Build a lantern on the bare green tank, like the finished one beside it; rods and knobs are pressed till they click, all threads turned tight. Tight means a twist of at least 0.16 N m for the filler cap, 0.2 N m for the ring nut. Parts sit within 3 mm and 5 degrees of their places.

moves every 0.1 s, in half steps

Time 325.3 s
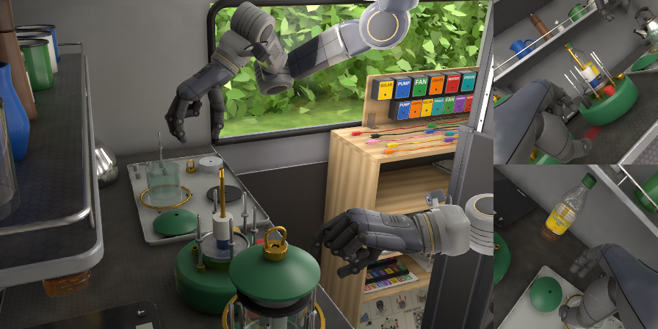C523 R475567459495600497408494460049t515515624i523579625m506579625r490540566l478539559e521555538 L533599395436577507576564492029t515484624i515423625m506456574r490460566l479461559e658567362

R455508612500496500500t500509500i500488500m500488500e554516569
R455512612499496502500t500509500i500495500m500495500e555514558
R455514612t500502500i500496500m500495500
R455516612500498500500t500503500
R456520610502496501500m500499500
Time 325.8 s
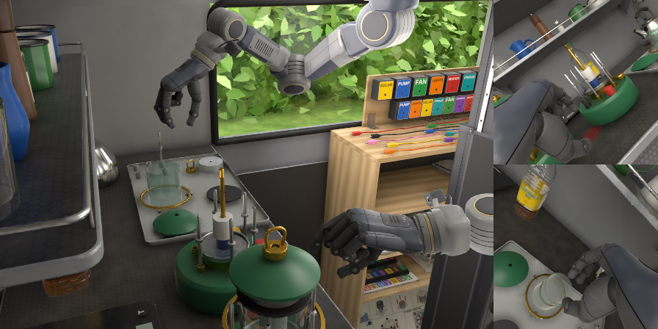C523 R462571490495600496410493457028t515524624i523568626m506567625r490540566l478539559e535559553 L533599395436577507576564492029t515484624i515423625m506456574r490460566l479461559e658567362

R456524610t500507499i500496499m500497499r500500498l501500499e534502527
R456526610499496502500t500501500i500498500m500499500r501500500l501500500e527498523
R455528607t500505499i500497499m500497499r500500499l500500499e517498515
R458534602502498501500t500499500i500502500m500501500r500500501l500500501e509498509
R462536593502498501500e503496503
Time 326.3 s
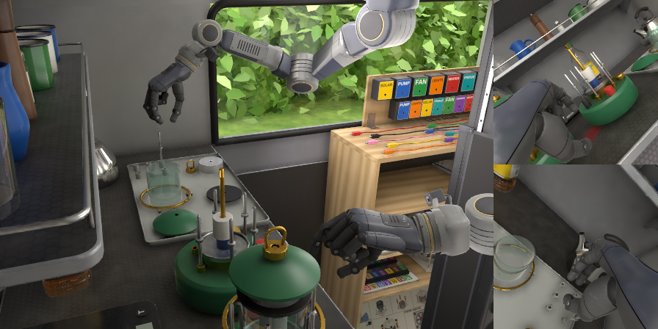C523 R449579520494600496411493455020t515529624i523564625m506565624r490540565l479539559e542559559 L533599395436577507576564492029t515484624i515423625m506456574r490460566l479461559e658567362

R469536578499498502500e499496502
R475534563499498502500
R481532546
R488528527
R494516513502500501500
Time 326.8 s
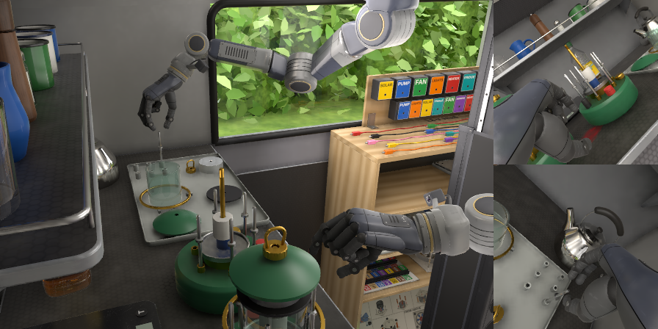C523 R441589536494600495412492454024t515528624i523567625m506567625r490540566l479539560e541559558 L533599395436577507576564492029t515484624i515423625m506456574r490460566l479461559e658567362

hold
hold
hold
hold
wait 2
R503498497
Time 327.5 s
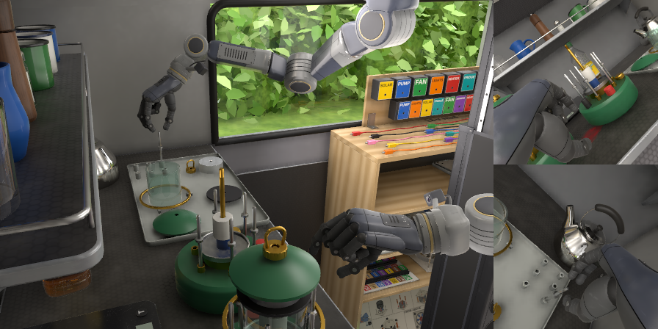C523 R441590536494600496412493453024t515528624i523567625m506567625r490540566l479539560e541559558 L533599395436577507576564492029t515484624i515423625m506456574r490460566l479461559e658567362

hold
hold
hold
R504526500
R504552500501500503500
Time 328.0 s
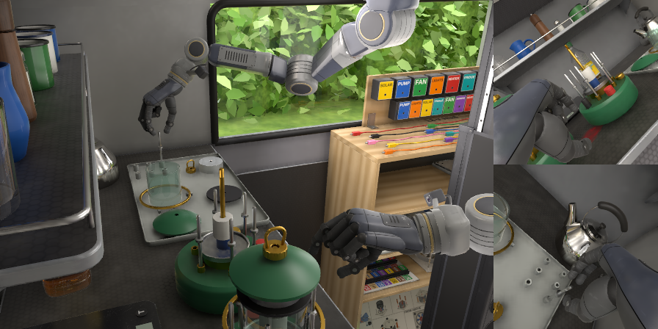C523 R441594536494600496412493454024t515528624i523567625m506567625r490540566l479539560e541560557 L533599395436577507576564492029t515484624i515423625m506456574r490460566l479461559e658567362

R504556502
R502544501502500501500
R503530499
R503516499
hold
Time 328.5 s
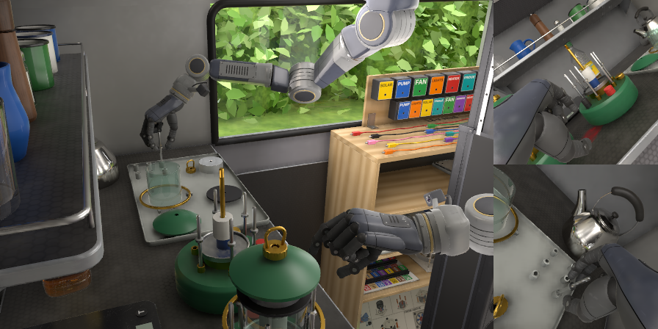C523 R441604536493600497412492453024t515528624i523567625m506567625r490540566l479539560e543565555 L533599395436577507576564492029t515484624i515423625m506456574r490460566l479461559e658567362

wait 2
Rt500504500i500496500m500496500
hold
Ri500496500
Rt500503500i500496500m500496500
Rt500503500i500496500
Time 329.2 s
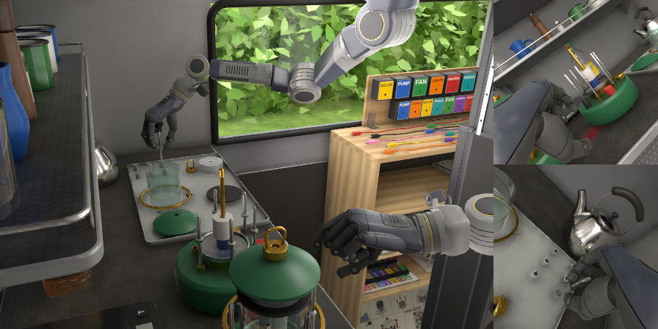C523 R441604536493600497412492453015t515532624i523562625m506562625r490540566l479539560e543565555 L533599395436577507576564492029t515484624i515423625m506456574r490460566l479461559e658567362

Ri500496500m500496500
Rt500503500i500496500m500496500
Rt500503500i500496500m500496500
Rt500503500i500495500m500496500
Rt500499500i500501500m500496500
